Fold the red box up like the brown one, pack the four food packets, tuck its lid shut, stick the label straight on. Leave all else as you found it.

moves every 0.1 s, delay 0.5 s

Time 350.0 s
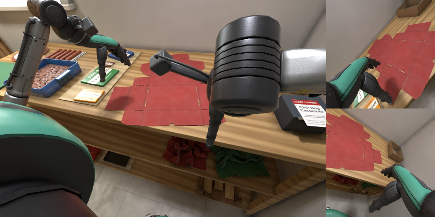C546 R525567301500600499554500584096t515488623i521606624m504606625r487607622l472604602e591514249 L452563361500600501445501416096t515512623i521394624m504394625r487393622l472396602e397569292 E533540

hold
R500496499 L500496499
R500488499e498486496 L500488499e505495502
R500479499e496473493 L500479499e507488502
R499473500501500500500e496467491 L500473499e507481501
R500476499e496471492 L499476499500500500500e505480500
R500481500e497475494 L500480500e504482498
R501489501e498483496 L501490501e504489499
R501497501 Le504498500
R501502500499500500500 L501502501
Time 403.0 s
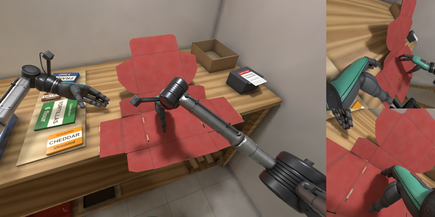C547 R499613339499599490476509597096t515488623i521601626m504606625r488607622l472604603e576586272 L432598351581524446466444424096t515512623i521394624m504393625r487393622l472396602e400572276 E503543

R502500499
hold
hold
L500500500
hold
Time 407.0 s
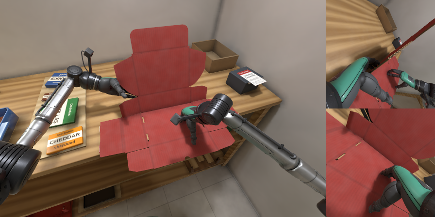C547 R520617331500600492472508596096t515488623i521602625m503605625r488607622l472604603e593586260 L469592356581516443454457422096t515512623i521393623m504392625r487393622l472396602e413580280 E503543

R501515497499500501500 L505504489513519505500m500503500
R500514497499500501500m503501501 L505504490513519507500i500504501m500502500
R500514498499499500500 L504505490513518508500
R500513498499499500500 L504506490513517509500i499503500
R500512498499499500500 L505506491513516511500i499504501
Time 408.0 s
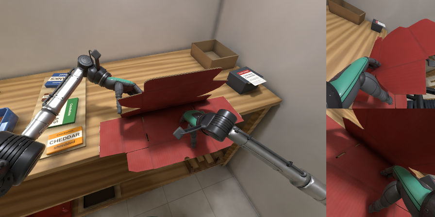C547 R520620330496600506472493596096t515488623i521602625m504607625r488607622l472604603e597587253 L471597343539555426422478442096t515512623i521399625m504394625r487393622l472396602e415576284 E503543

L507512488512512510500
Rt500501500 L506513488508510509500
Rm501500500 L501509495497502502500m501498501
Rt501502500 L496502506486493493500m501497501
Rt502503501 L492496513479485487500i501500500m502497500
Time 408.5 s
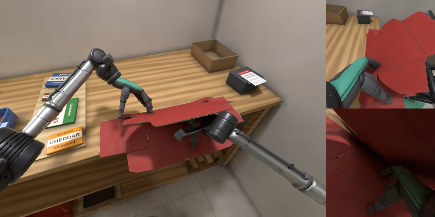C547 R521620330495600507473492596096t515487622i521602625m504607626r488607622l472604603e597587252 L473600338508578438414475457096t515512623i521395624m503395625r487393622l472396602e414575285 E503543

R499508500496499499500t502505502 L491492517476481485500m501496500
R500509501494499499500m501499501 L490492519475477483500
R500509501492499498500 L491493520476475483500m500498500
R500508502489500497500t502504501m501498502 L492495519477473485500m499499500
R499507501488500497500t502503500 L494496520477472488500m499500500
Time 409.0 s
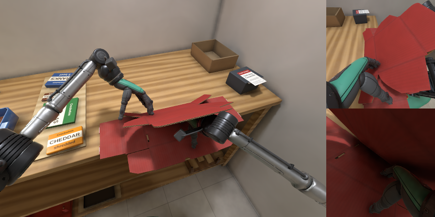C547 R520620330495600507472492596096t514488622i521602625m504607625r488607622l472604603e597587252 L473601338510578438413476456096t515512623i521394624m505396626r487393622l472396602e414575285 E503543

R500507502487500497500 L495499521477472492500m499501500e493508488
R500507501486499497500t499497500 L496501522477474495500e493506490
R500508500488499497500t498496500 L496503523478477498500m500502500
R500510499490499498500 L496506524477480500500
L495509525476484501500
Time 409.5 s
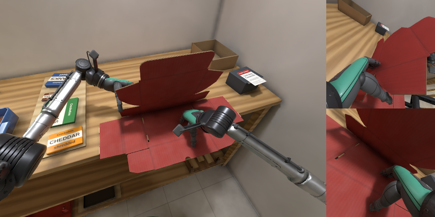C547 R520619331497600501472498596096t516491624i521602625m504607624r488607622l472604603e596587255 L470595347556540428430476433096t515512623i521394624m505392626r487393622l472396602e416577284 E503543

R501511498m501500502 L494510523475487501500
Rm501501502 L496507515483493500500
L499503507493497500500
hold
Rm501501502
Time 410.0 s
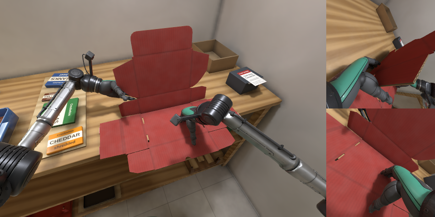C547 R520618331500600491472509595096t515488623i521602625m504606625r488607622l472604603e593586261 L469596359585509449460447425096t515512623i521394624m504394626r487393622l472396602e414579281 E503543

hold
L489501499
Rm502501502 L468501495498500500500
L450501491497499500500
Rm501502502 L444502490497499500500
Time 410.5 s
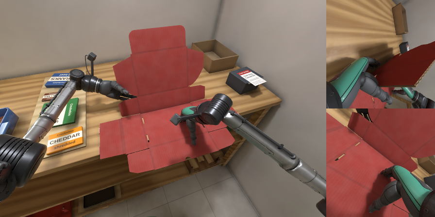C547 R520618331500600491471509595096t515488623i521603625m504606625r488607622l472604603e593586261 L468597363589501454465436431096t515512623i521394624m504394626r487393622l472396602e416578284 E503543

L445503491501501502500
L449503493506505504500
L460504497513510507500
Rm502502501 L477507502519514510500
L491508506522516512500
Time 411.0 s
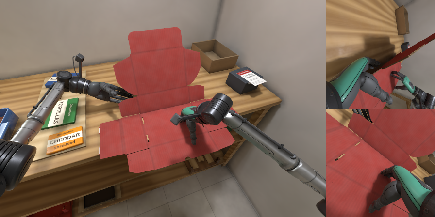C547 R520618331500600491471509595096t515488623i521603625m504606626r488607622l472604603e593586261 L451597360589500455466434433096t515512623i521394624m504394626r487393622l472396602e409576281 E503543

L498509507523516512500
Rm502503500 L500509507524516512500
L502509506524516512500
L503508506524516512500
L503509506524515511500
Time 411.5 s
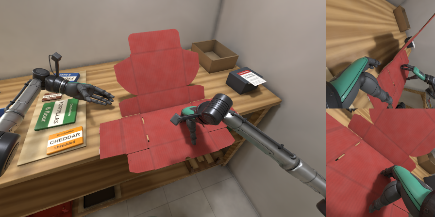C547 R520617331500600491471509595096t515488623i521603625m504606626r488607622l472604603e593586261 L434600357579523444462447424096t515512623i521394624m504394626r487393622l472396602e407567286 E503543

L503509505524515511500
L503509504523516511500e490505490
L503509504523516512500
L502510504523515511500
L503510504524515511500
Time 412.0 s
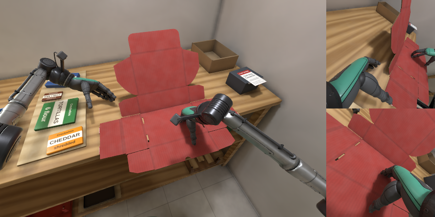C547 R520618331500600491472509595096t515488623i521603625m504606625r488607622l472604603e593586261 L434606360554562443449471419096t515512623i521394624m504394626r487393622l472396602e407567287 E503543

Rm501503501 L503510504524516511500
L503510503524516511500
L502511503523515511500
L502509502518512509500
Rm501503502
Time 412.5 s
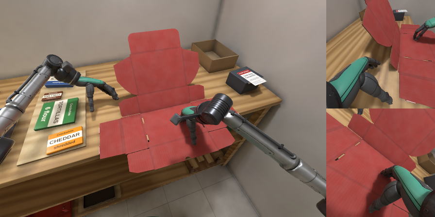C547 R520617331500600491472509595096t515488623i521603625m504606625r488607622l472604603e593586261 L434610361528588461433489426096t515512623i521394624m504394626r487393622l472396602e403569282 E503543

L500502502503502501500
hold
hold
hold
hold
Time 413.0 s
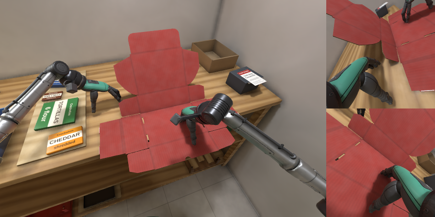C547 R520617331500600491472509595096t515488623i521603625m504607625r488607622l472604603e593586261 L435615363504600493418499443096t515512623i521394624m504394626r487393622l472396602e398573274 E503543

L507502498499499500500
Rm502503500 L515503496499498500500
L520503499
L520503502
L514502490501501501500
L509502473502501501500
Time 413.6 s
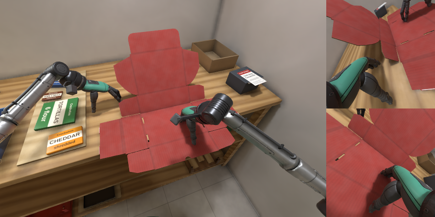C547 R520617331500600491471509595096t515488623i521603625m504606626r488607622l472604603e593586261 L435615363505600493418500443096t515512623i521394624m504394626r487393622l472396602e398573274 E503543

Rm501503501 L508501462503502502500
L513501460504503502500
L521502463503503502500
Rm501503502 L527502468503503502500
L531501474501503501500
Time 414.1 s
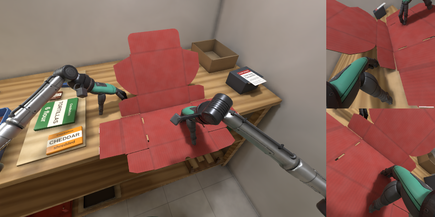C547 R520617331500600491471509595096t515488623i521603625m504606625r488607622l472604603e593586260 L443616357504600494418500442096t515512623i521394624m504394626r487393622l472396602e396575269 E503543

L533501479
L534501487499494500500
L535501494500486500500
L535501498500481500500
Rm502504501 L535501500500481500500m500498499
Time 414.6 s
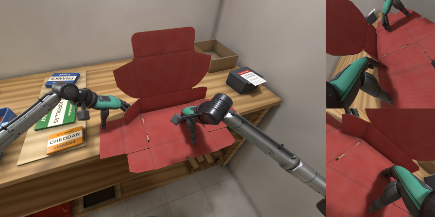C547 R520617331500600491472509595096t515488623i521603625m504606625r488607622l472604603e593586261 L453616340500600500416500446096t515512623i520395624m504394626r487393622l472396602e389576258 E503543

L535501504500480500500
L535501509500480500500
L531501515500481500500
L524502518500485500500
L505502509500496500500
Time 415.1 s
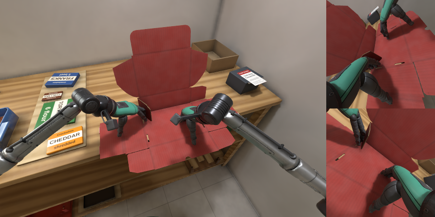C547 R520617331500600491471509595096t515488623i521603625m504606625r488607622l472604603e593586261 L470617336500600500430500429096t515512623i521395624m504395626r487393622l472396602e396582259 E503543

L487501497500508500500r500498499
L475501489500515500500r500498499
L474500488500516500500
Rm501503500 L474501493499516500500r500498500
L474500499499516500500
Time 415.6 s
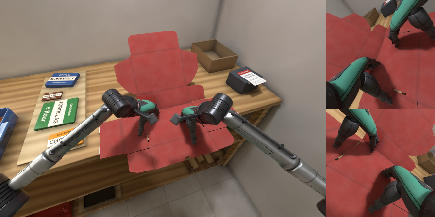C547 R520617331500600491472509595096t515488623i521603625m504607626r488607622l472604603e593586261 L483617341500600500451500413096t515512623i521395624m504393625r488395622l472396602e408589265 E503543

L472501504499516500500r500500501
R500511499 L471499504499515500500m500501501r500501500
R500505499495500499500 L467494497499513500500
R500498499496500500500 L465486487500510500500r500501500
R500491500498500500500 L471478479500507500500
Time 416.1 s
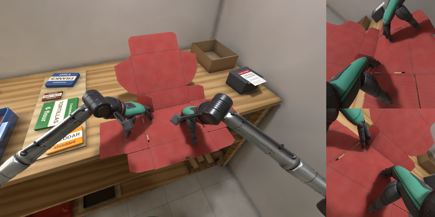C547 R520617331500600491472509595096t515488623i521603625m504607625r488607622l472604603e593586261 L471616336500600500429500429096t515512623i521395624m504393625r488392621l472396602e396582260 E503543

R500485500500499500500 L481471474500505500500e474468482
R500481500m499498500 L492466471m500499499
R501483500501500500500m499497500 L499466472
R500489500 L502478481
hold
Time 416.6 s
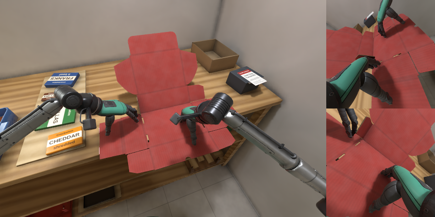C547 R520616330500599489472510595096t515488623i521603625m505609626r488607622l472604603e593586260 L455611331500600501416500445096t515512623i521395624m504394626r488393622l472396602e384571252 E503543

R500500501 L500500499
hold
R500500500
hold
hold
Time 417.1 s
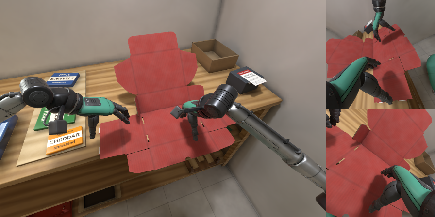C547 R520610330501600491471509595096t515488623i521603625m504607626r488607622l472604603e593584262 L453599321499600501415500447096t515512623i521395624m504393625r488393622l472396602e377560247 E503543

R500500499 L499499499
hold
L500499499
hold
hold
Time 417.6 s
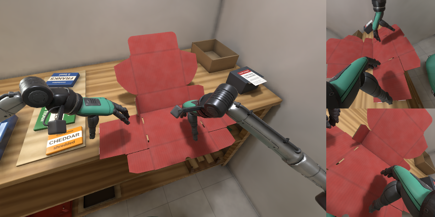C547 R520610330501600491471509595096t515488623i521603625m504607626r488607622l472604603e593584262 L453599320500600500415500447096t515512623i521395624m504393625r488393622l472396602e377560247 E503543

hold
R505488502501496500500 L518498512499500500500t500495501i500509501m500506500r500505500l500503502
R512477505501492500500 L537495524498501500500t500490501i500514501m500512500r500511500l500508504
R522475511502485501500 L551492532498502500500t500488501i500514500m500513500r500512500l500509505
R530482514502480502500 L551493532498502500500t500487500i500512500m500513500r500512500l501508504
R534485515502477502500 L550493531498502500500t500488500i500511500m500513500r500512500l501507503
R534485515502477501500 L548494530498502500500t500488500i500506500m500512500r500512500l501509502
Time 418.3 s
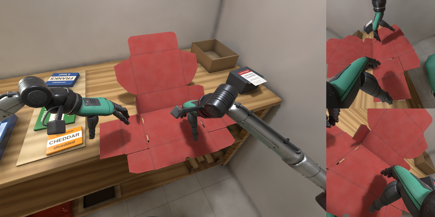C547 R520610330501600491471509595096t515488623i521603625m504607626r488607622l472604603e593584262 L454599320499600500415500447096t515512623i521395624m504393625r488393622l472396602e378562249 E503543

R533484515503477501500 L545502528t500493500i500505500m500505500r500505500l500510502
R534485515503477502500 L540514525499501500500t500495500m500504500r500505500l500504500
R534485515503477502500 L527533517t500494500i500505500m500501500l499503500
R531486514503479501500 L513544508t500499500i500501500m500502500r500502500l500501500
R520491509502486500500 L502535502t500496500i500503500
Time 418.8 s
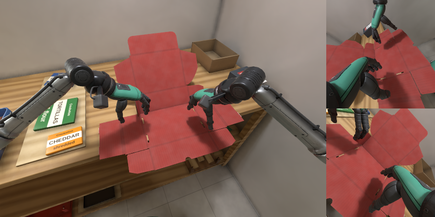C547 R533599336501600495444505583096t515488623i521603625m504607626r488607622l472604603e603575261 L477596335499600495414497450064t515494624i521416625m504413625r488412622l473408608e401575275 E503543

R507496503 L499515500t500501500i500498500
Lt500501500
R499500499500500500500 L499500499500500500500i500498500
hold
L500500500
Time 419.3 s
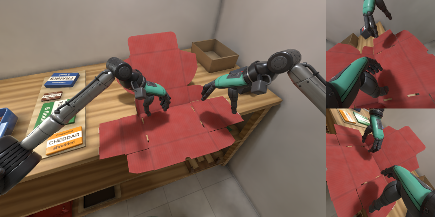C547 R549592344500600501417500556096t515488623i521603625m504607626r488607622l472604603e607569262 L491608344499600493413496451051t515486624i521421625m504419625r488418622l472416609e413580279 E503543

R500500499 B500499502
R500500498500501500500 L500500500500501500500 B501497504
R501500497 B501495506
R502500496500502500500 L502500499500501500500 B501494507
R502500496 L502500499500502500500 B501493509
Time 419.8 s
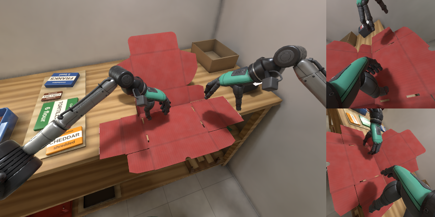C547 R550592344500600501416500554096t515488623i521603625m504607626r488607622l472604603e607569262 L491610345499600494413496451053t515487624i521419625m504419625r488418622l473416609e413580279 E503543

R501499494500502500500 L501499498500503500500 B502492511
R500499494500503500500 L500499499500503500500 B502490513
R501500493499503500500 L501500499500503500500 B502489514
R501501492499503500500 L502500499500503500500 B503488516
R502500491500503500500 L502500498500503500500 B503487517
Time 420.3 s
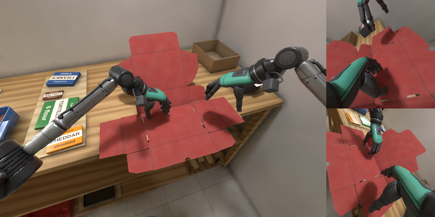C547 R550592342500600501417500556096t515488623i521603625m504607626r488607622l472604603e608569260 L492610344499600494412496453053t515487624i521419625m504419625r488418622l473416609e413580279 E503543

R501500491500504500500 L502500498500503500500 B503486519
R500500491500504500500 L501500498500504500500 B503485520
R500499490500504500500 L502499498500504500500 B504484521
R501500489500504500500 L501499498500504500500 B504483521
R501500489500504500500 L502500499500505500500 B504483522
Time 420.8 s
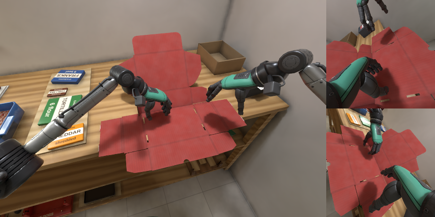C547 R550592339500600500420500560096t515488623i521603625m504607626r488607622l472604603e610569257 L492610344499600494410496457053t515487624i521419625m504419625r488418622l473416609e413579280 E503543

R500500489500505500500 L502500498500505500500 B504483523
R499499489500505500500 L502500498500505500500 B504483523
R499500489500505500500e508492489 L501499497500504500500 B504482523
R499500489500504500500 L501499498500504500500 B504482523
R500500488500504500500 L502499498500504500500 B504482524
